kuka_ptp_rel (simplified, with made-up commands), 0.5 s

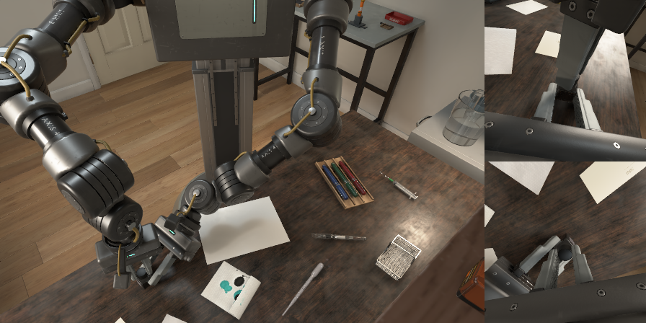R joints 82 20 -104 70 -72 -1 -60, 592 -210 54, 0 0 -100, 34 -94 0, 21. L joints 59 -6 -114 63 10 -31 -96, 583 -200 16, 63 -62 -47, -71 -71 0, 27. Torso joints 734. Base. Camera 932 -19 707, -70 6 -71, 8 100 0

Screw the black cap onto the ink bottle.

R: PTP_REL {A1 -1.16, A2 0.49, A3 2.49, A4 -0.20, A5 -1.20, A6 -1.57, A7 55.94}
R: GRIP(0.0)
L: PTP_REL {A1 -0.02, A2 -0.03, A3 -0.01, A4 -0.07, A5 0.00, A6 0.03, A7 0.00}
L: GRIP(0.4)
